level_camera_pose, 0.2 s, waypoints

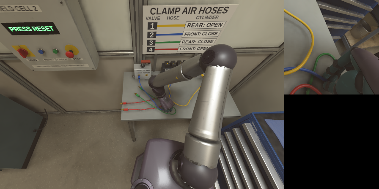R 170 746 365, 2 100 2, 72 0 -69, 3, tips 15 36 126, 25 53 126, 6 54 126, -10 40 66, -22 39 60. Base. Camera 762, 0 84 54, 100 0 0
R543687341502600502572500431003t500500500i500500500m500500500r500500500l500500500 B500500500

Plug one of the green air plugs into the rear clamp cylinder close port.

R543686341502600502572500430000t500510499i500494498m500494500r500500499
